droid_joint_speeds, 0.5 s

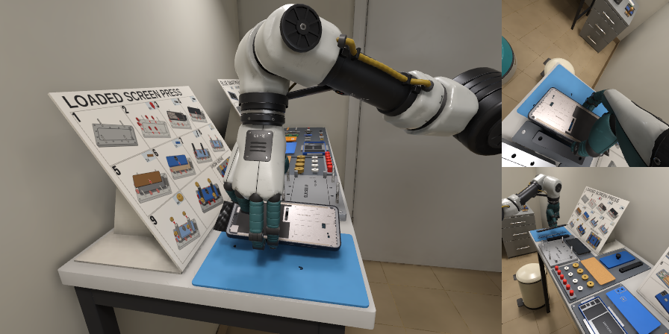R joints 55 37 60 37 -104 -59, 524 -533 49, -25 -29 -92, 69 62 -38, 70, tips 14 4 124, 23 88 125, 6 89 125, -10 43 56, -22 41 51. Torso joints 273. Base. Camera 731 -256 240, -51 -80 -31, -83 55 -6

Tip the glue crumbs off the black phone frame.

[-0.12, 0.00, 0.05, 0.61, 0.39, 0.11, 0.42, 0.003, 0.000, 0.002, 0.000, 0.000, 0.000, 0.000, 0.000, 0.000, 0.000, 0.000, 0.000, 0.000, 0.000, 0.000, 0.000, 0.000, 0.000, 0.000]
